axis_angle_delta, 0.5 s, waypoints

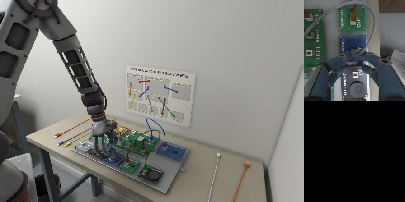R 676 32 46, 9 -31 -95, -91 -40 5, 8, tips 19 -10 144, 18 14 146, -18 24 146, -18 -25 147. Base. Camera 435 -581 531, 57 74 -35, 80 -60 3

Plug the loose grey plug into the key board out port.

position: 0.1 -0.2 -0.4; rotation: 0.91 0.40 -0.10 6.5; gripper: 0.0; thumb: 0.0 3.3 -2.3; index: 0.0 -5.0 -4.0; middle: 0.0 0.1 0.0; ring: 0.0 0.0 0.0
base: 0.0 0.0 0.0
